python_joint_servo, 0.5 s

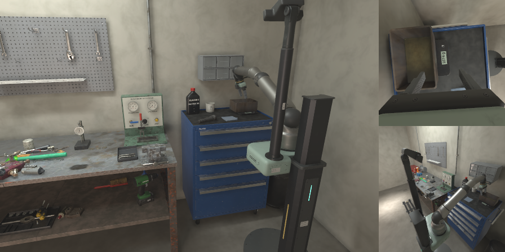R joints 2 59 9 33 -26 90 94, 743 -58 1125, 0 -30 -95, -100 0 0, 84. Torso joints 590. Base. Camera -996 801 1510, 92 -21 -32, -22 -97 -1
arm.servo_j([0.033, 1.023, 0.164, 0.572, -0.447, 1.574, 1.633])
arm.gripper.move(0.084)
torso.move(0.590)
base.move(0.000, 0.000, 0.000)

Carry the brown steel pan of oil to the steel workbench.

arm.servo_j([0.083, 1.121, 0.149, 0.542, -0.443, 1.489, 1.595])
arm.gripper.move(0.055)
